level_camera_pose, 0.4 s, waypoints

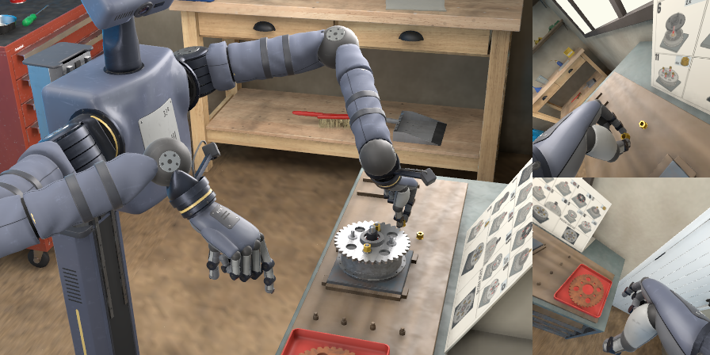R -66 724 1004, 0 100 0, 91 0 -42, 56, tips 15 -1 125, 15 95 126, 6 44 74, -10 40 65, -22 39 59. L 265 908 1460, 0 100 0, -55 0 -84, 1, tips 15 -35 124, 16 -57 126, 7 -44 64, -10 -41 57, -22 -41 52. Base. Camera 1826, -2 48 88, 100 4 0
R484681501500600500591500458056t500500500i500500500m500500500r500500500l500500500 L566727615500600500445500416001t500500500i500500500m500500500r500500500l500500500 B500500500

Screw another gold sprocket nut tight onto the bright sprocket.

Rm500500499l501500500 L559709608500600500461500408000t502485495i503514495m500499499r500499499l500500499
